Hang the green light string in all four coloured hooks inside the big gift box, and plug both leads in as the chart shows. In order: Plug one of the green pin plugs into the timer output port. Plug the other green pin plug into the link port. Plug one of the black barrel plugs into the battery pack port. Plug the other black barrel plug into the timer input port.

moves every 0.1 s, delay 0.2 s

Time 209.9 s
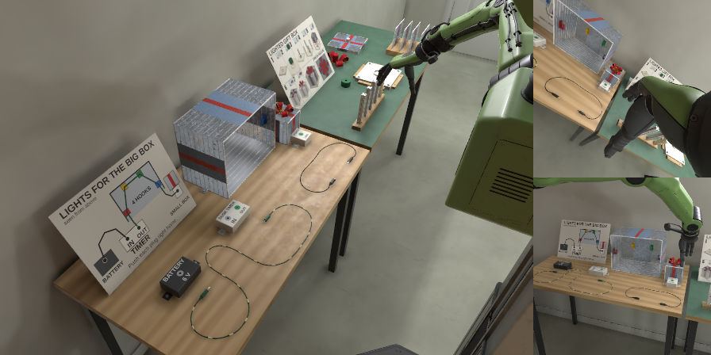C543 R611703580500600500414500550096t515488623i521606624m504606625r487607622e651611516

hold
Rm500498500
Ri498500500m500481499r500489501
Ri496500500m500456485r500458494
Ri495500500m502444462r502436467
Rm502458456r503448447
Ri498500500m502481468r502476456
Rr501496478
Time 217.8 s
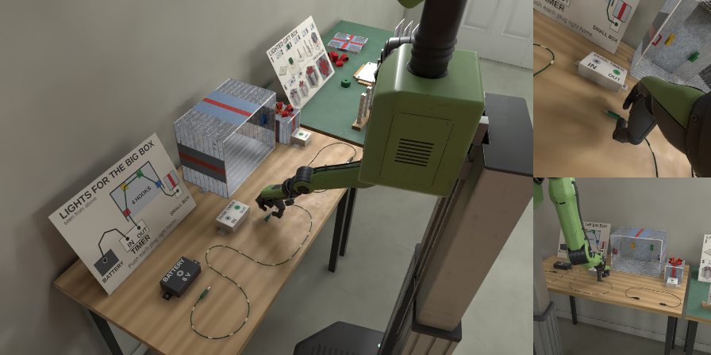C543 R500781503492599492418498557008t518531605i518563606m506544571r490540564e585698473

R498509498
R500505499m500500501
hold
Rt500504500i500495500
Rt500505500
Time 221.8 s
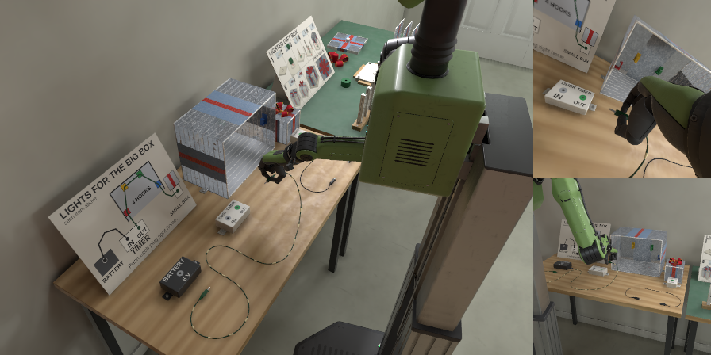C543 R502747520488599500426491567000t518535606i520555609m506545567r490542559e598691489

R503457530505508500500t502515492i502486490
R503458530506509500500
R503458531506509500500t502516491i504485490m500500499r500500499
R503458531507510501500
R503458531507511501500t502517490i504484489m500500499
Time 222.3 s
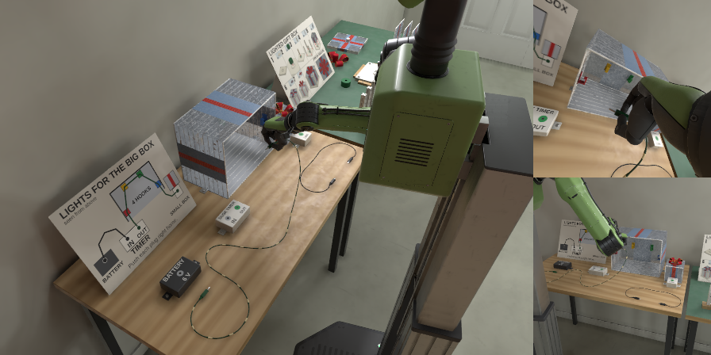C543 R503725536489599511437484576000t518535606i519555609m506544566r490542559e599681507

R503457531507512502500
R504457530508512503500t502518489i504483488m500500499r500500499
R505458530508512503500
R505458531508513504500t502519488i504482487m500500499
R505458531508514505500
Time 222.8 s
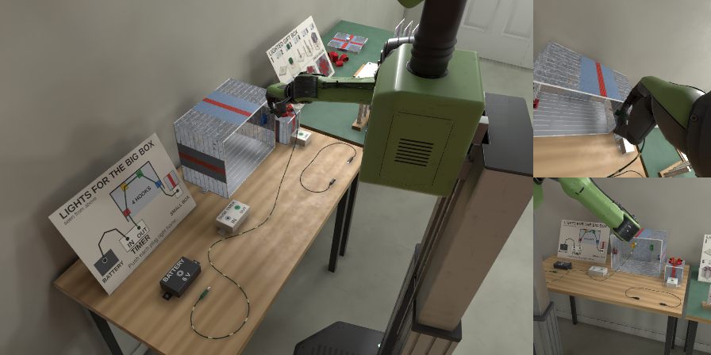C543 R505702553488596526455472585000t517536606i519555609m507544564r490542557e597666524

R505457530508514506500t503520487i505481486m500501499r500501499
R506458529508514507500
R507458529508515508500
R507459528508515508500
R506462525508513508500
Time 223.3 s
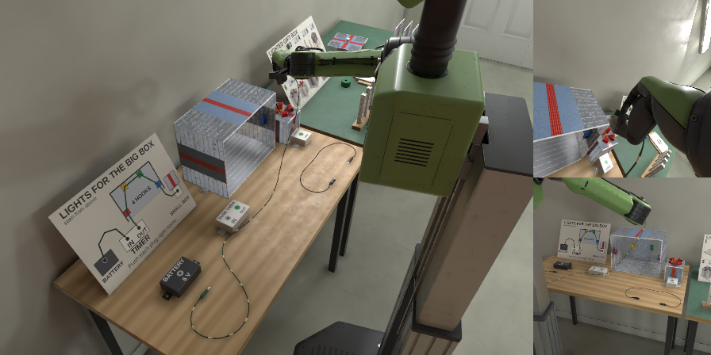C543 R508680569486589542483456588000t518536606i519555609m507545563r490543556e594652534

R506467522507511508500
R505473518506509507500
R504480513504507506500t502516490i504484489m500500499r500500499
R503488507503504504500t501512493i503488492m500500498
Rt500510495i502490494m500500499
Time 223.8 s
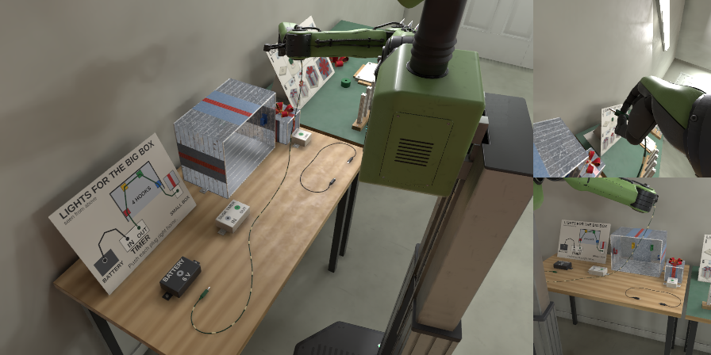C543 R510664580483582554506446584000t518535606i519555609m507545563r490543556e592642539

hold
R500500500
hold
hold
R500501499
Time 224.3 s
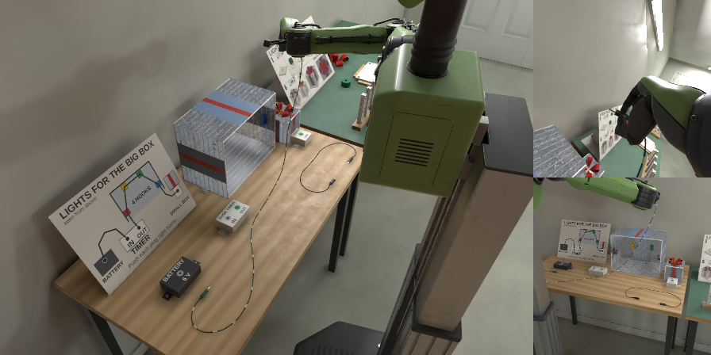C543 R511662581482581556508445583000t517535606i519555609m507545562r490543555e592641539

R500503499e499507500
R500507499e499511500
R500511500e499515500
R499515500e499516500
R500518500e499520500
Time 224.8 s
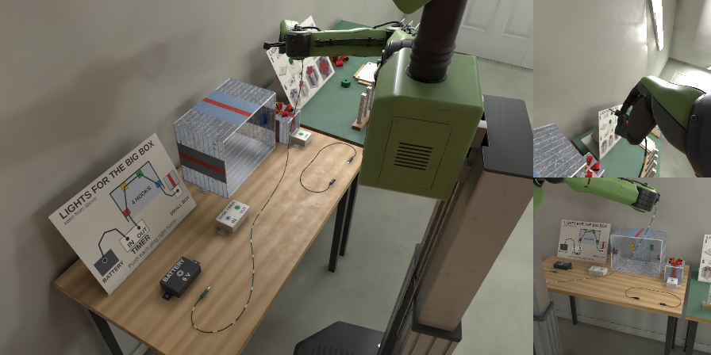C543 R511665581483581556508445583000t517535606i519555609m507545562r490543555e592644539

R500522499e500522500
R500525499e500524499
R500528500e501524499
R500527500e500524499
R499524500e500524499
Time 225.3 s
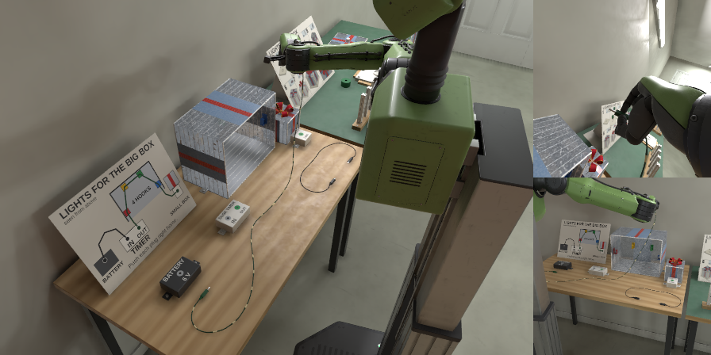C543 R511678581482581555508445583000t517535606i519555609m507545562r490543555e592656539

R499523499e499524499
R499523499e499524499
R500522499e499524500
R500522500e499524500
R499523500e499524500
